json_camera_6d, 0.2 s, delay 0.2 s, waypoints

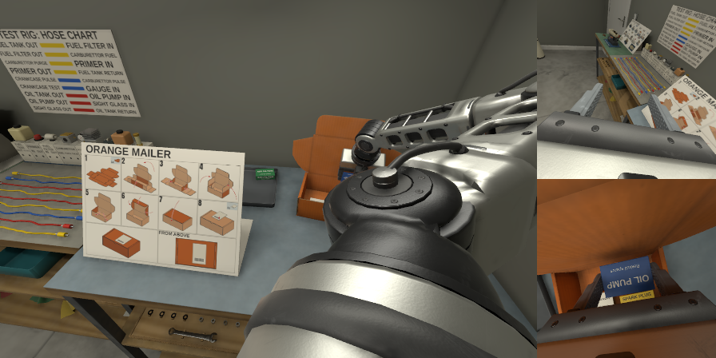R 273 -2 696, 14 47 87, 95 17 -25, 78. L -423 70 175, -74 -6 67, 61 -47 64, 80. Base. Head -62 36. Camera 1370, 0 -81 -58
{"right": {"position": [0.273, -0.002, 0.696], "rotation": [0.265, -0.866, 0.424, 0.954, 0.171, -0.246], "gripper": 0.078}, "left": {"position": [-0.423, 0.070, 0.175], "rotation": [-0.277, -0.881, -0.383, 0.613, -0.469, 0.636], "gripper": 0.080}, "base": [0.000, 0.000, 0.000], "head": [-1.079, 0.621]}

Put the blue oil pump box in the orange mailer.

{"right": {"position": [0.272, 0.048, 0.730], "rotation": [0.267, -0.865, 0.425, 0.954, 0.176, -0.242], "gripper": 0.072}, "left": {"position": [-0.424, 0.069, 0.175], "rotation": [-0.277, -0.881, -0.383, 0.613, -0.469, 0.636], "gripper": 0.080}, "base": [0.000, 0.000, 0.000], "head": [-1.078, 0.621]}
